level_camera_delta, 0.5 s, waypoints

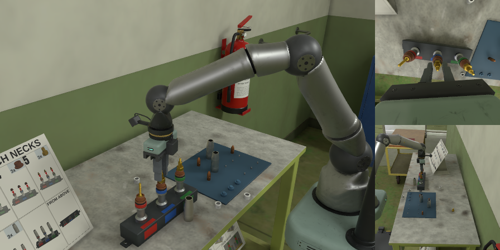R -61 552 861, 0 100 0, 42 0 91, 24. Base. Camera 1525, 1 42 91, 100 -2 0

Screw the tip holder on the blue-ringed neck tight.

R501500500500371500500 B500500500
